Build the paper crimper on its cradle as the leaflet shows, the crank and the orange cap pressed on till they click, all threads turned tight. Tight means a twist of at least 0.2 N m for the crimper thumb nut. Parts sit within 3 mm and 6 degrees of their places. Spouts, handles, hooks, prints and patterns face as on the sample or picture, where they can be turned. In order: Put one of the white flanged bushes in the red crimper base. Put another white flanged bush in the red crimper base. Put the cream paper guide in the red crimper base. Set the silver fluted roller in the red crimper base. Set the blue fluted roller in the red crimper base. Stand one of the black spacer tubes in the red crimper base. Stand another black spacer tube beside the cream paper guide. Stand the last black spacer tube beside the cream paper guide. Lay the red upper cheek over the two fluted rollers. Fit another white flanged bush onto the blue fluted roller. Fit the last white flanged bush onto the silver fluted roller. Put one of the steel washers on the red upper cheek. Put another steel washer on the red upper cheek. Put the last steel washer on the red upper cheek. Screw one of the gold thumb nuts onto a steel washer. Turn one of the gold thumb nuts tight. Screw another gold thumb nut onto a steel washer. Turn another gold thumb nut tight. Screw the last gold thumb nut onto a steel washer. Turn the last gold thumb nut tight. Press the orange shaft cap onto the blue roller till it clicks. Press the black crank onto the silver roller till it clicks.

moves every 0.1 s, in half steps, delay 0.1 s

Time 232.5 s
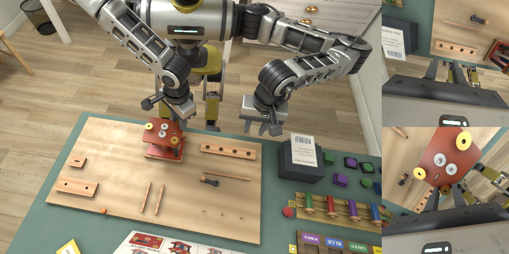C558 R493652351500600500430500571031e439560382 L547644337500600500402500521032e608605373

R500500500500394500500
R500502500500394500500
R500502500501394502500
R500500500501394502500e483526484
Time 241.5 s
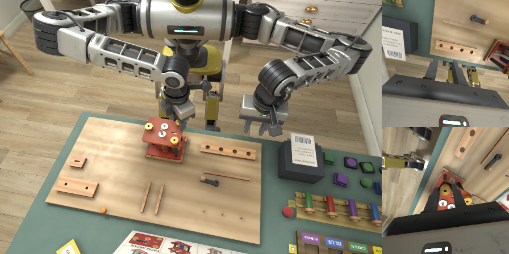C558 R493653351499600499568500427031e424585368 L547644337500600500402500521032e608605373

R500500500500394500500
R500500500501394502500
R502500499501394502500e498518494
R500500500502400499500
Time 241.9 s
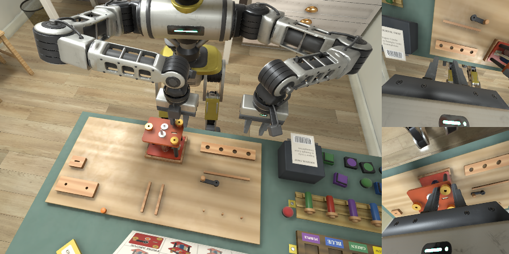C558 R493653351499600499599501487031e423588367 L547644337500600500402500521032e608605373

R500500500502436499500
hold
hold
R501500502500500500480
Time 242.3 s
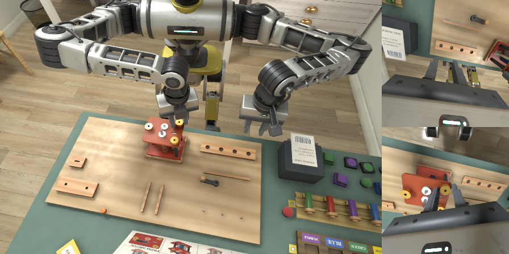C558 R493652351500600500597500524031e423591366 L547644337500600500402500521032e608605373

hold
R500500500
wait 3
R500500500500544500500
R500500500498588501500e504480505
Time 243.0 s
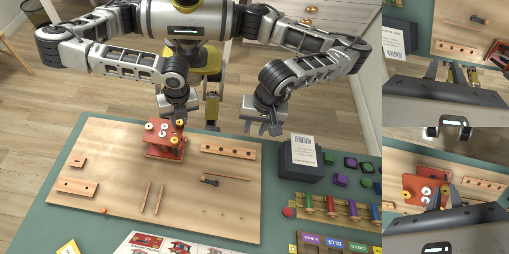C558 R493652351500600500598500521022e423590366 L547644337500600500402500521032e608605373

R500500500498606501500
R500500500500606500500
R500500500500606500500e507476509
R500500500500606500500
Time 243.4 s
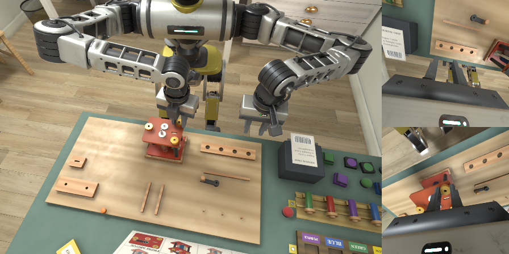C558 R493652351500600500590500456022e423587367 L547644337500600500402500521032e608605373

R500500500498606501500
R500500500498606499500
R500500500498608499500e509472510
R502500499498608501500
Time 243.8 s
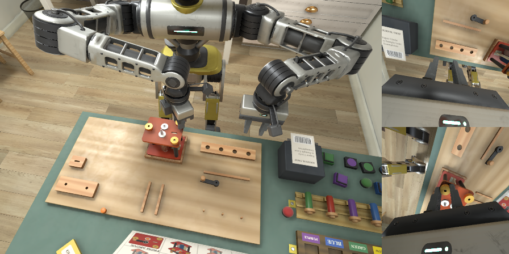C558 R492653351499600500533500406022e425582369 L547644337500600500402500521032e608605373

R502500499498606501500
R502500499498606499500e512472513
R499500498498606499500
R499500498498606499500
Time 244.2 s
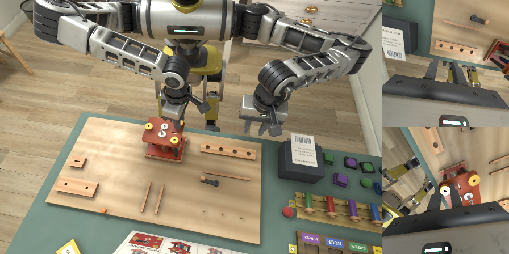C558 R493653351499600500448500415022e428575372 L547644337500600500402500521032e608605373

R499500498498606501500e517470516
R499500498498606501500
R499500498498608501500
R499500498498608501500
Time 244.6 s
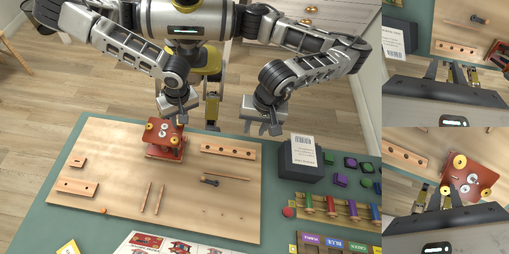C558 R493653351500600500403500476022e431569375 L547644337500600500402500521032e608605373

R499500498498606501500e527466522
R499500498498606501500
R499500498498606501500
R499500498498606501500
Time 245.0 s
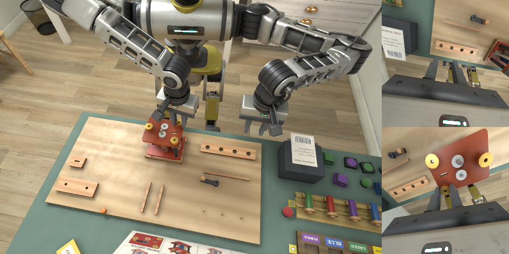C558 R493653351500600500415500552022e437563379 L547644337500600500402500521032e608605373

R499500498498606501500
R499500498498606501500
R499500498498606501500
R498500499498606501500
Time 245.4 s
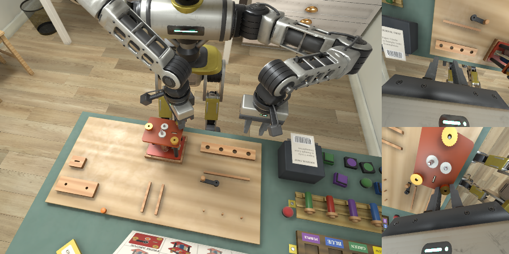C558 R493653351500600500467500594022e442558383 L547644337500600500402500521032e608605373

R498500499498606501500
R498500499498600501500
R498500499498564501500
R499500498498524501500
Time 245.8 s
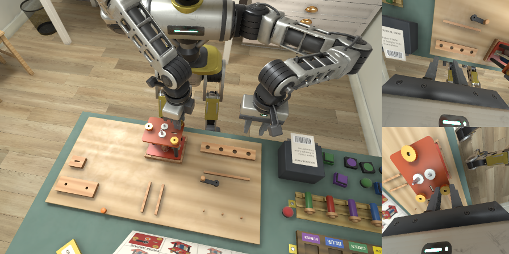C558 R493653351500600500542500591022e450554389 L547644337500600500402500521032e608605373

hold
hold
R498500499498498501510
R498500499498498501509
